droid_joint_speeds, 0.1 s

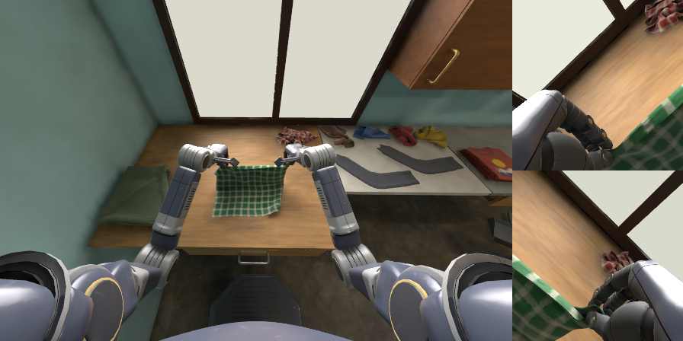R joints 20 26 -33 97 10 -74 8, 564 -135 901, 13 2 -99, 97 18 14, 0, tips 18 51 122, 22 66 125, 3 60 125, -13 59 122, -28 61 109. L joints 22 26 -37 98 10 -74 10, 563 132 901, 14 -2 -99, -98 17 -14, 0, tips 16 -41 125, 22 -53 127, 6 -51 125, -13 -47 122, -28 -49 109. Torso joints 588. Base. Head 0 52. Camera 109 0 1442, 61 0 -79, 0 -100 0

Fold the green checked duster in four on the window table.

[-0.01, 0.05, 0.04, 0.04, 0.03, -0.10, -0.01, 1.00, 0.000, 0.000, 0.000, 0.000, 0.000, 0.000, 0.000, 0.000, 0.000, 0.000, 0.000, 0.000, 0.000, 0.000, 0.000, -0.01, 0.09, 0.01, 0.05, 0.04, -0.12, 0.03, 1.00, 0.000, 0.000, 0.000, 0.000, 0.000, 0.000, 0.000, 0.000, 0.000, 0.000, 0.000, 0.000, 0.000, 0.000, 0.000, -0.039, 0.000, 0.000, 0.00, 0.00, 0.00]
